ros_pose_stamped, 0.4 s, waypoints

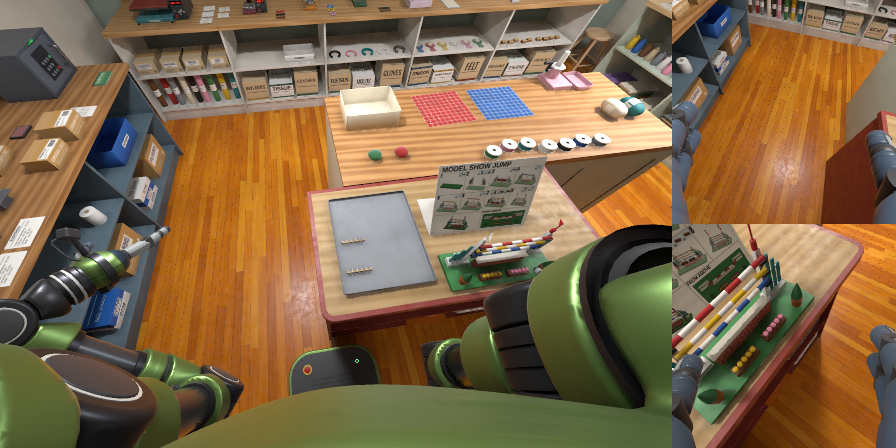R 200 -651 286, 46 -54 -70, -76 -65 0, 126, tips 0 -75 145, 12 74 147, -12 74 147. L 419 399 459, 81 14 -58, 17 -98 0, 126, tips 0 75 145, 12 -74 147, -12 -74 147. Base. Camera 98 -11 954, 51 -8 -86, -16 -99 0
right_pose: {position: {x: 0.1995, y: -0.6508, z: 0.2858}, orientation: {x: 0.838, y: -0.386, z: 0.351, w: 0.162}}
right_gripper: {position: 0.1261}
right_thumb: {thumb_x: 0.0000, thumb_y: -0.0748, thumb_z: 0.1455}
right_index: {index_x: 0.0115, index_y: 0.0742, index_z: 0.1469}
right_middle: {middle_x: -0.0115, middle_y: 0.0743, middle_z: 0.1470}
left_pose: {position: {x: 0.4191, y: 0.3992, z: 0.4586}, orientation: {x: -0.884, y: -0.078, z: -0.459, w: 0.040}}
left_gripper: {position: 0.1261}
left_thumb: {thumb_x: 0.0000, thumb_y: 0.0752, thumb_z: 0.1454}
left_index: {index_x: 0.0115, index_y: -0.0741, index_z: 0.1465}
left_middle: {middle_x: -0.0115, middle_y: -0.0741, middle_z: 0.1465}
base: {forward: 0.0000, left: 0.0000, turn_left: 0.000}

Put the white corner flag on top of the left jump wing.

right_pose: {position: {x: 0.1889, y: -0.6551, z: 0.2812}, orientation: {x: 0.837, y: -0.392, z: 0.345, w: 0.163}}
right_thumb: {thumb_x: 0.0000, thumb_y: -0.0750, thumb_z: 0.1460}
right_index: {index_x: 0.0115, index_y: 0.0741, index_z: 0.1470}
right_middle: {middle_x: -0.0115, middle_y: 0.0742, middle_z: 0.1471}
left_pose: {position: {x: 0.4192, y: 0.3993, z: 0.4585}, orientation: {x: -0.884, y: -0.078, z: -0.459, w: 0.040}}
base: {forward: 0.0001, left: 0.0002, turn_left: 0.000}
